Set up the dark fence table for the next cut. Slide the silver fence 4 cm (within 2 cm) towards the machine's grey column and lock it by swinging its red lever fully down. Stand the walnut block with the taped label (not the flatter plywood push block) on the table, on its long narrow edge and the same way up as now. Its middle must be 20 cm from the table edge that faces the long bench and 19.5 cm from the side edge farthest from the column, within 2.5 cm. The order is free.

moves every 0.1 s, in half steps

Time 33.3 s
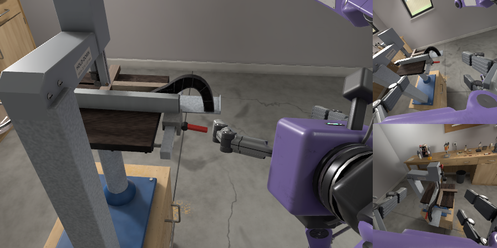C540 R533525443413542473490538592128e595564513 L530569324482543589598516511128e595604250

L500500500500500500483
L499502504497502505500
L494508513490504512467
L488516526482508522500
L485522539475512533460
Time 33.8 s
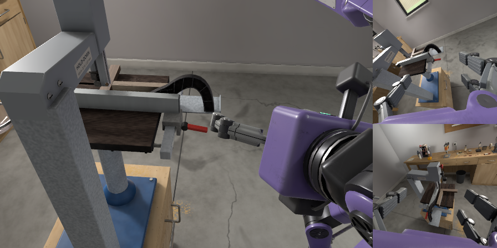C540 R533525443413542473490538592128e595564513 L529570327481548586596526506120e593602250

L483528552467516541460
L480534558459520546460
L479538563456524547480
L479542565455524543485
L479544567454526541500
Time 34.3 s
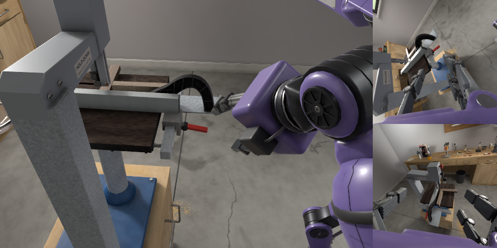C540 R533525443413542474490538592128e596563513 L522582345472570566573560467050e581592251

L481546566452526539500e431446523
L481548566451526535500e417454537
L484550568451526531500e406466555
L484552570450528527500e398482575
L486552572452528525500e399492593
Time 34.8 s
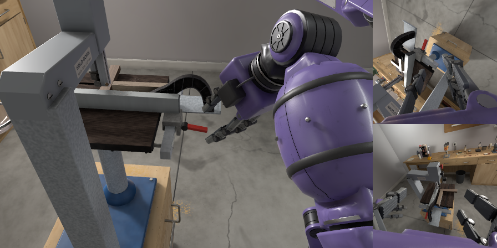C540 R533525443413542474491538592128e596563513 L517596364462585537541551424050e557581264

L489554573449528523500e401498607
L491554577449532521500e409492618
L497558584448536517500e418470620
L504560591450540515500e428450621
L505562582457538512500e446446607
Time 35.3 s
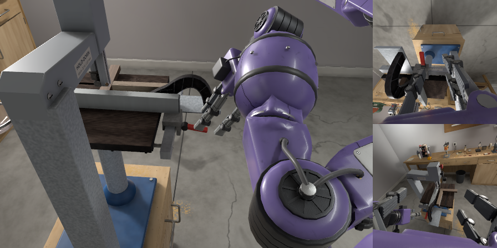C540 R533525443413542474491538592128e596563513 L516612386454588509504512401050e534575295

L500566565469530508500e465468588
L493564542482520503500e483502554
L487558521492510501500
L485548507
L489540504
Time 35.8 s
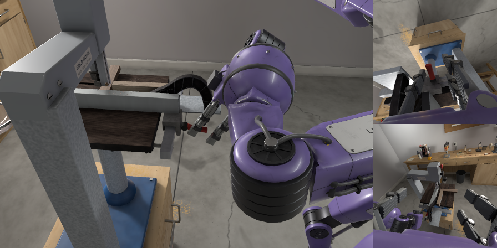C540 R533525443413542473490538592128e595564513 L513627394452588504492499400050e529575309

L494524503
L498510500
hold
hold
L500500498
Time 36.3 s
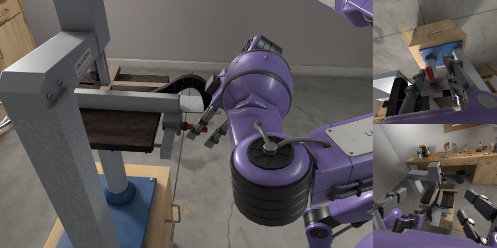C540 R533525443413542473490538592128e595564513 L513629394452588504492500400050e529576308

L500500488
L498500476
L496500468
L497502462
L497502462
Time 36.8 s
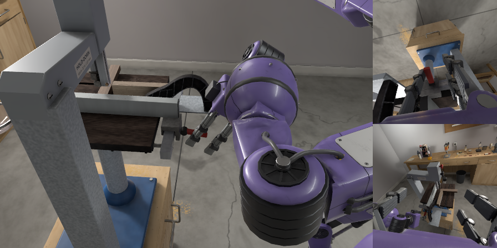C540 R533525443413542473490538592128e595564513 L512629387452588505491500400050e531576302

L497502462
L498502464
L497502470
L499502482
hold
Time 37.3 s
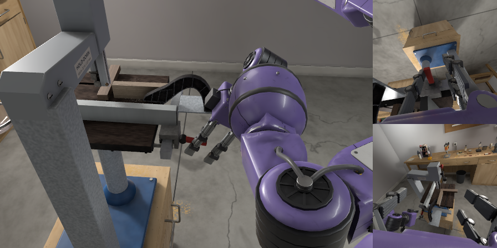C540 R533525443413542473490538592128e595564513 L512630380452588505491500400050e534574294

hold
hold
L502488502
L505476503
L505468503
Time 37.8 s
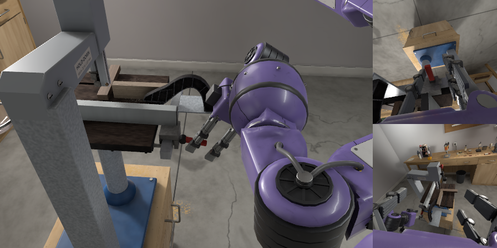C540 R533525443413542473490538592128e595564513 L512626381452588504492500400050e534573294

L506470501
L505478493
L503490483
L498502480
L497512484
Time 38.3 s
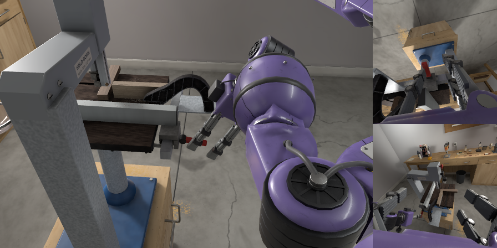C540 R533525443413542473490538592128e595564513 L513623377452588504492500400050e535570291

L497520492
L496526499
L496530501
L494534499
L492534499
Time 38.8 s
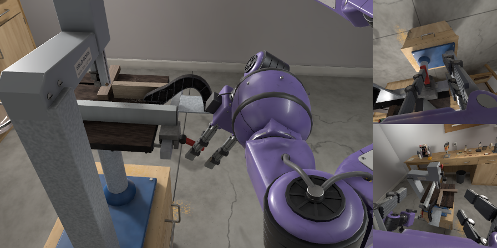C540 R533525443413542473490538592128e595564513 L512631377452588504492500400050e536574290

L492528499
L490524502
L486522502
L482520501
L482516501
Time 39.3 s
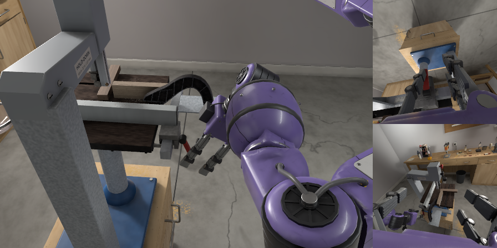C540 R533525443413542473490538592128e595564513 L508637377452588504492500400050e536578290

L486510501
L490504502
L494502501
hold
hold
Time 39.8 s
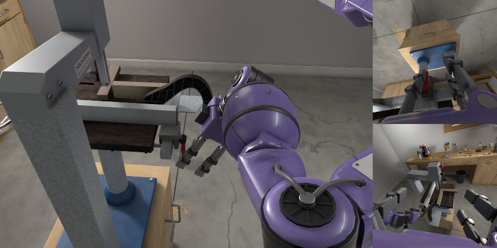C540 R533525443413542473490538592128e595564513 L506638377452588504492500400050e536578291

L500500500
L500498500
L508484501
L516466501
L523442502
L528422507
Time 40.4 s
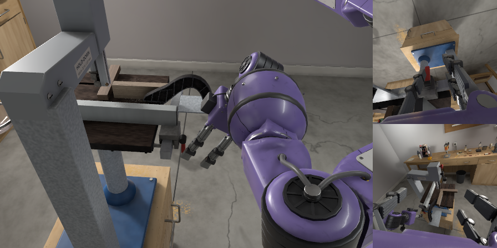C540 R533525443413542473490538592128e595564513 L510628378452588504492500400050e536574291

L514404512500500498500
L497392517499500496500
L480386524499500496500
L469388530499500496500
L458402546499500496500
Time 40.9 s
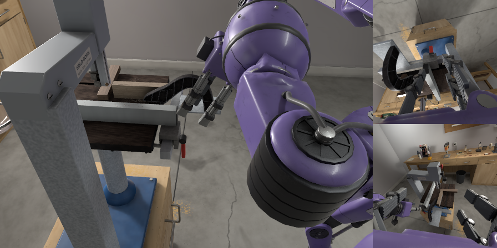C540 R533525443413542473490538592128e595564513 L507599384455589504491500400050e532559297

L446420563499500496500
L435448579
L429472592500500498500
L428490596500500498500
L428500596500500498500
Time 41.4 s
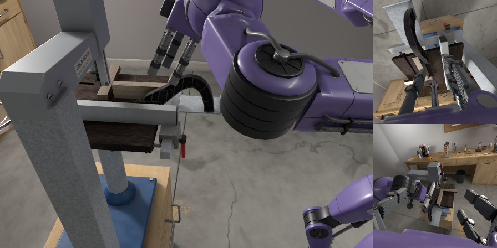C540 R533525443413542474490538592128e596563513 L488589408459591503492499400050e526551321

L426512588
L427524578502502502500
L434542552
L444554528
L457550512
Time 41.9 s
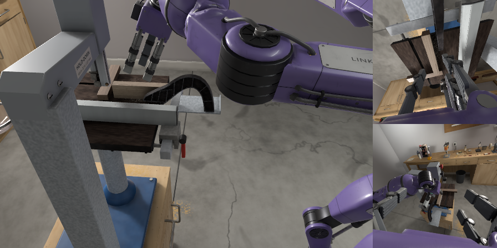C540 R533525443413542474490538592128e595564513 L471598423460592503491500400050e526554343

L472534505
L488518502500500502500
hold
hold
hold
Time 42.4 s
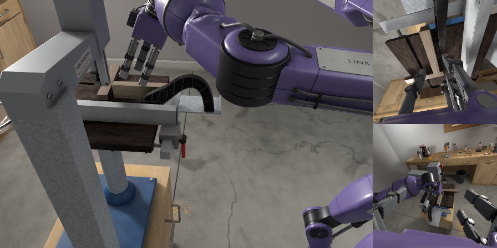C540 R533525443413542473490538592128e595564513 L469601424459591503491500400050e526556345

hold
hold
L494514499
L486530501
L480544502
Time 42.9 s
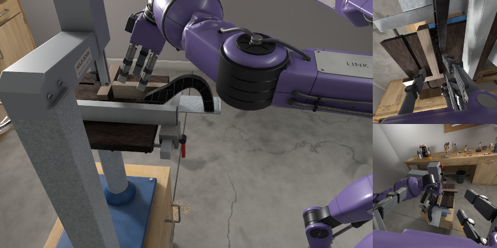C540 R533525443413542473490538592128e595564513 L467606424460591503491500400050e526558345

L478546502
L482540501
L486530501
L492514499
L498504500
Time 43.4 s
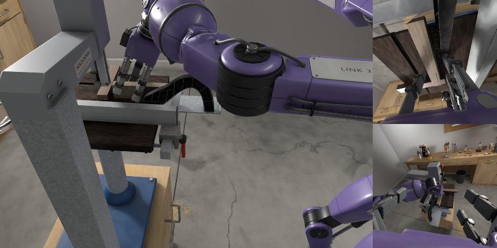C540 R533525443413542473490538592128e595564513 L463614424460591503491500400050e527562347

hold
L502500500500500500460
L500500500500500500460
L500500500500500500460
L500500500500500500460
L500500500500500500467
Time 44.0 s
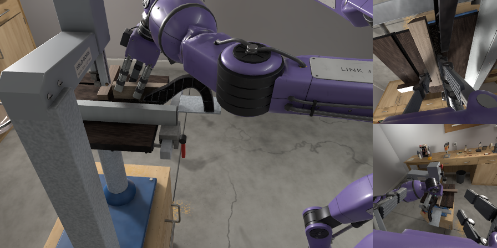C540 R533525443413542473490538592128e595564513 L463614424459591503491500400022e527562347

hold
hold
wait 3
L506484499
L512468498
L512448500
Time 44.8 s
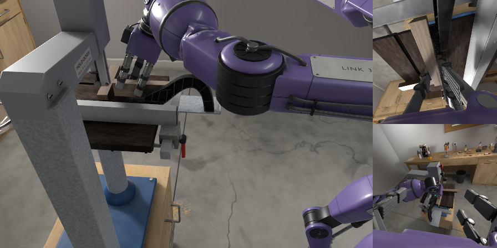C540 R533525443413542473490538592128e595564513 L464610424459591504491500400021e526561346

L510434500
L508426501
L506426497
L503438481
L501456461
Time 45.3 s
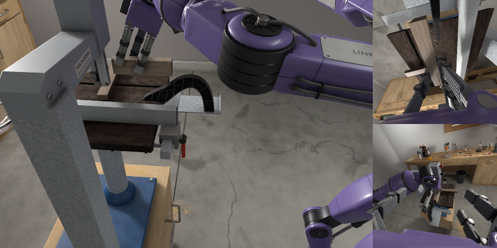C540 R533525443413542473490538592128e595564513 L466592422459591503491500400021e527551345

L497480448
L496500442e494510446
L495508450
L496506466
L499502484
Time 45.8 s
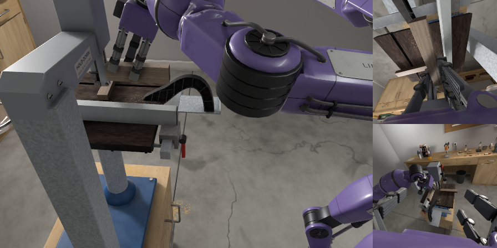C540 R533525443413542473490538592128e595564513 L465590409459591504491500400021e526551332

hold
hold
hold
L500516500
L500532500
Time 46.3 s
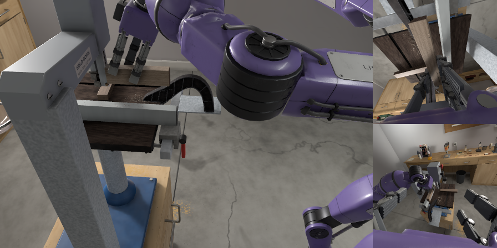C540 R533525443413542473490538592128e595564513 L465593408459591503491500400021e526552332

L500550500
L500558500
L500556500
L498548500
L498542500
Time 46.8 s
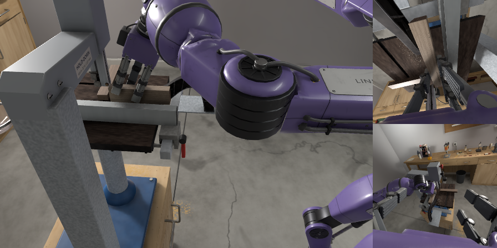C540 R533525443413542473490538592128e595564513 L465606408459591503491500400021e525559330

L496540501
L484526501
L474514503
L470504501
L472500501
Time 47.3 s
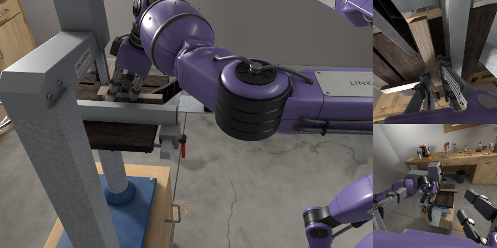C540 R533525443413542473490538592128e595564513 L459612409460591503491500400021e525562333

L480504502
L488508502
L494508499
hold
hold
L500500500500500500510
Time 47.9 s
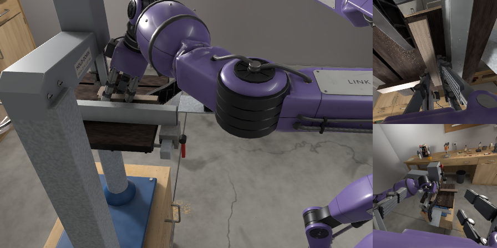C540 R533525443413542473490538592128e595564513 L457614409459591503491500400021e525563335

L500500500500500500507
hold
hold
L504492499
L508480501
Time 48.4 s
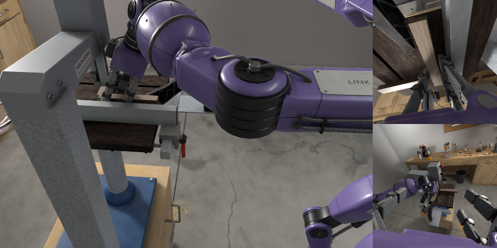C540 R533525443413542473490538592128e595564513 L457614409460591503491500400028e525563335

L512466500
L518458497
L524448498500500500504
L528436499
L532436498500498500523
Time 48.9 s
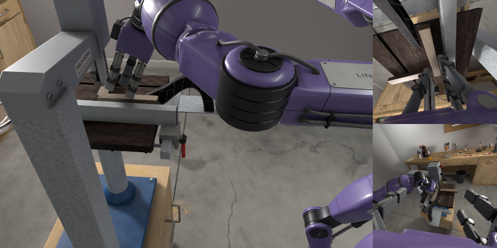C540 R533525443413542473490538592128e595564513 L462600408459591504491500400030e525556332

L534448498500500502500
L532460496500500502528e501488486
L530462497500500502500
L530466499498500502530
L530464499501500504500
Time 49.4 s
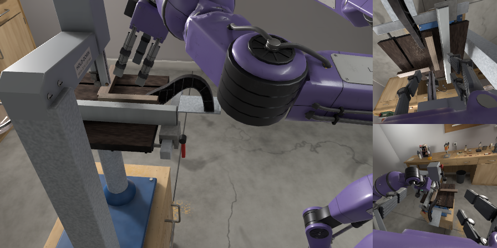C540 R533525443413542473490538592128e595564513 L471588408457590504491500400078e526551328

L530464499501500504530
L530464497
L528466497500500502526
L526472497
L520478498500500502513
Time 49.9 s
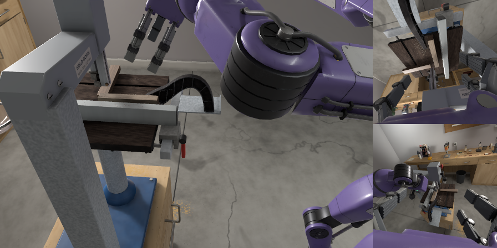C540 R533525443413542473490538592128e595564513 L480579407454589504491500400123e527546325

L512482500
L506490499
hold
hold
L500500500
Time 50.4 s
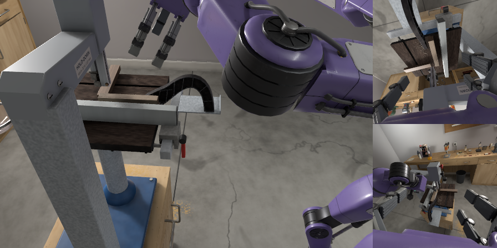C540 R533525443413542473490538592128e595564513 L481576407453588504491500400128e527544325

hold
hold
hold
hold
hold
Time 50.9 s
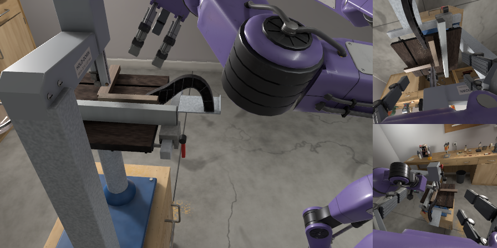C540 R533525443413542473490538592128e595564513 L481576407453588504491500400128e527544325

done
